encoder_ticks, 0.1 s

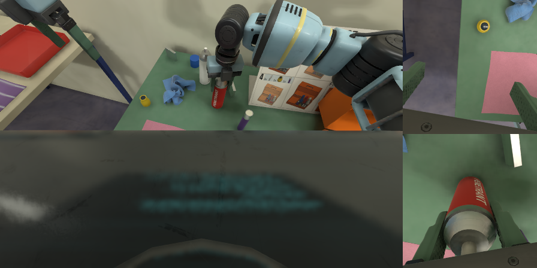R joints 101 22 -88 88 84 -88 60, 507 -73 114, 1 1 -100, 11 -99 -1, 51. L joints 132 59 -97 104 -76 96 -159, 465 319 300, 7 -4 -100, -42 -91 0, 110. Torso joints 474. Base. Head 0 66. Camera 127 0 520, 41 0 -91, 0 -100 0
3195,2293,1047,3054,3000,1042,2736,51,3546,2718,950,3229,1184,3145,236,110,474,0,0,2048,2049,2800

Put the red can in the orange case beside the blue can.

3210,2296,1062,3060,3014,1024,2738,42,3546,2718,950,3230,1184,3145,237,110,474,0,0,2048,2051,2798
